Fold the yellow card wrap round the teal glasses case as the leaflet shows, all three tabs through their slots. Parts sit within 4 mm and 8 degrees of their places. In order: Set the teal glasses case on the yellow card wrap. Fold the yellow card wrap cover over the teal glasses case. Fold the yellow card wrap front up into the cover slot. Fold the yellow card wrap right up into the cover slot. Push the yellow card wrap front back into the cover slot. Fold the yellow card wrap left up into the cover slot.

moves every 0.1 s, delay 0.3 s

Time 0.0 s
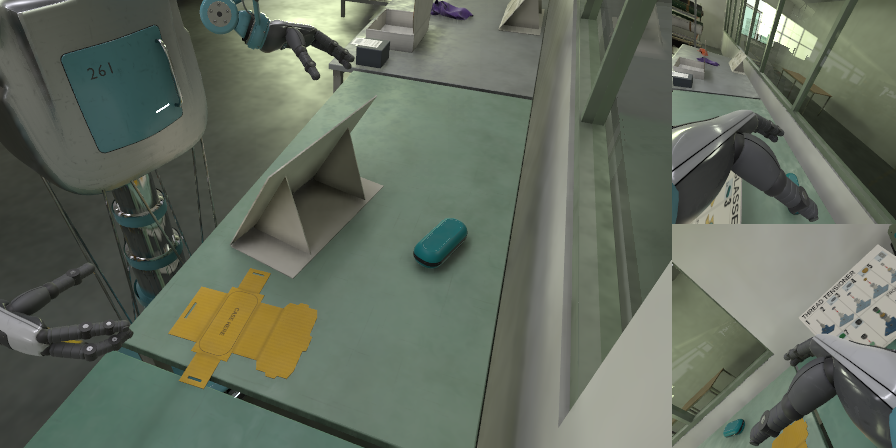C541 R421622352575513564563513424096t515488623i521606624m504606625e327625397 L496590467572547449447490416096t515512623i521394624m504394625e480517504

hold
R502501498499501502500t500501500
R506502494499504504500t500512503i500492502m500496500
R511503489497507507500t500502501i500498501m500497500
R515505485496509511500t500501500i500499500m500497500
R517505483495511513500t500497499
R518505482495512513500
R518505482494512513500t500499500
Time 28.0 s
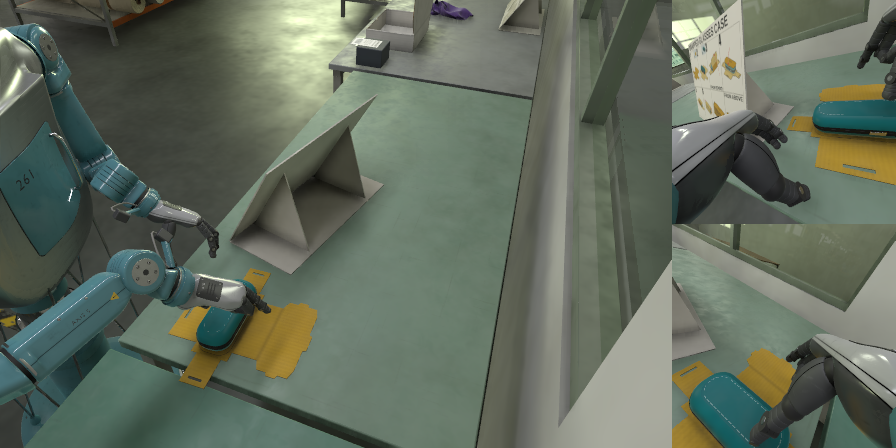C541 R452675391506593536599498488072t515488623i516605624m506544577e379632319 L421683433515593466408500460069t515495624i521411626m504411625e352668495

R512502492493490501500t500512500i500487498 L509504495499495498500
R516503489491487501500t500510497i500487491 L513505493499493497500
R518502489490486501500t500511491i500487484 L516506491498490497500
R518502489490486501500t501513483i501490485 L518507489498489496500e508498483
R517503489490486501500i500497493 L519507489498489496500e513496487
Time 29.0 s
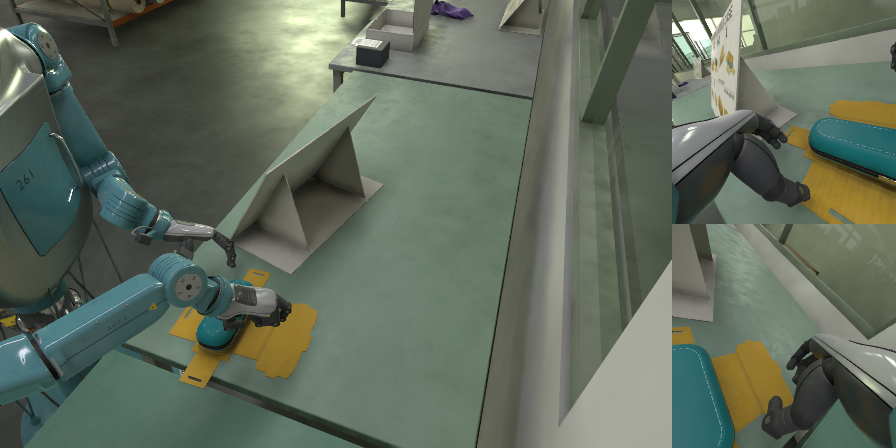C541 R464678382495599512597502523030t516516608i516578608m507543574e387626321 L433688426531589468421505438069t515495624i521411626m504411625e358667485

R522524485490487501500 L512508496e517493501
R520525487490487500500i500502501 L508508498e512495502
R514520490492490500500 L503507499e508497503
R509513493495494500500 L501507500e506498503
R505507496497496500500 L500506500e505498503
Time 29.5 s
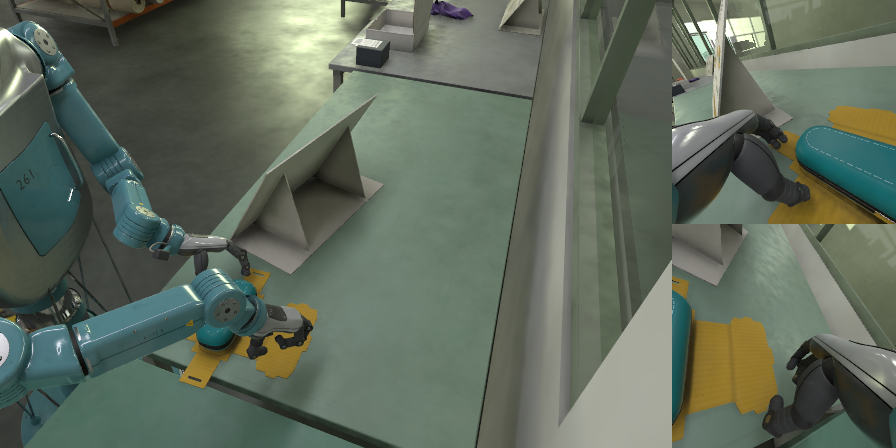C541 R474687374492599493589511544028t516517607i516577607m507543574e395624329 L441692423537588469426507433069t515495624i521411626m504411625e368663483

R503504498 L500506501e505498503
L500506501e503499502
L500506500e501500500
R500501500 Lt499500500
Lm499499500
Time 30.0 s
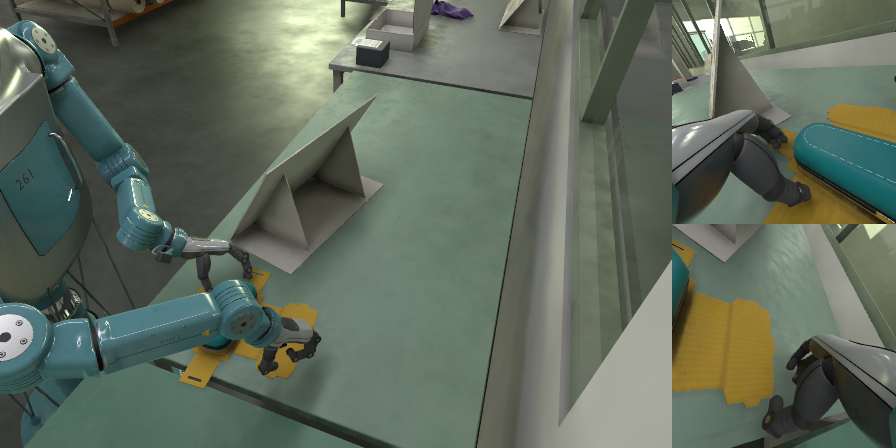C541 R477692372493599485584514552029t516517607i516577608m507544574e399625334 L442694423537588468426507433069t516495624i521411626m505411625e371661485

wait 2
Lt498501501
R502501500
Lt498501500
Lm500499501
Lt499497500i500503500m500501500
Lt500490500i500507500m500504500
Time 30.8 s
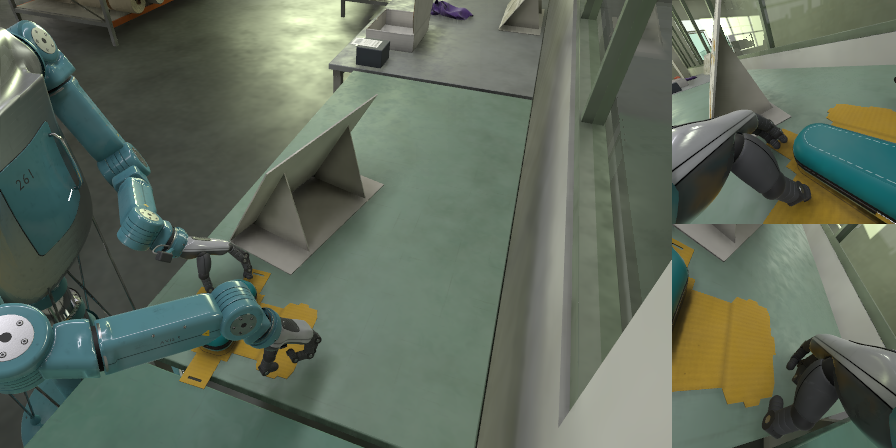C541 R478693372493599485585514551029t516517607i516577608m507544574e399626334 L442694423536588468426506433069t516495625i521411626m504411625e372661486

Lt500487500i500508500
R501501503 Lt500492500i500503500m500503500
R503501508 L500507500t499497500i500498500m500501500
R506501518 Lt498501500i500496500
R510502530 Lt498502500i500496500m500500501
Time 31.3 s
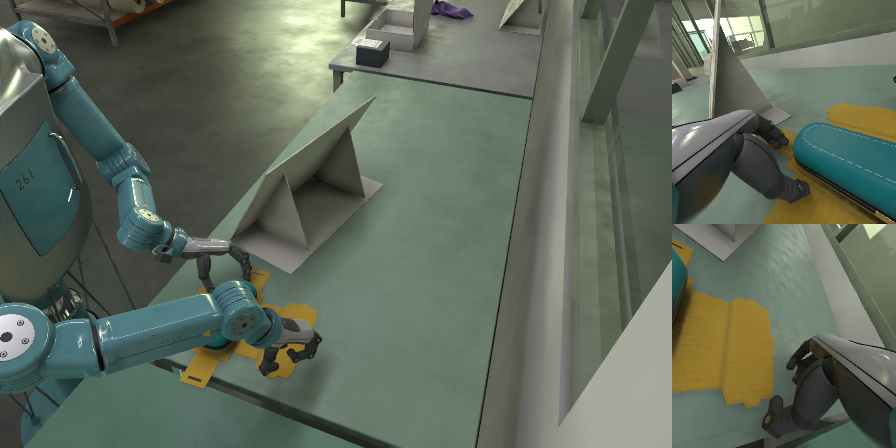C541 R478693372493599485585514551029t516517607i516577608m507544574e399626335 L442694422536588468426507433059t517490625i521418626m504412625e372661485

R512503538 L500508500t498503500
R513503540 Lt498504500i500498500
R511505533 L499508500501500501500
R507510523
R503513512 Li500499500
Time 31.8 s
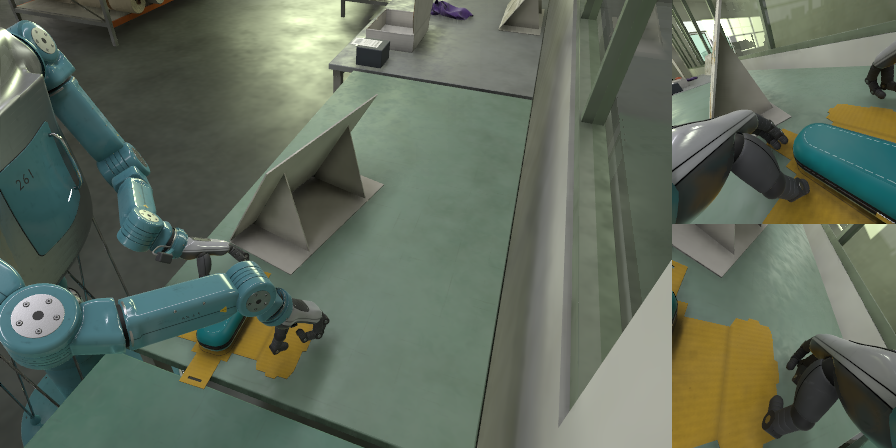C541 R482693385493599485585514551029t516517607i516577608m507544574e403627344 L442694423537587469426507433062t517490625i521414626m505413625e372661485

R501513505 Lt497504500
R499510502 Lm499498501
R496506501
R494503502
R493502502e498499491 Lm499498500
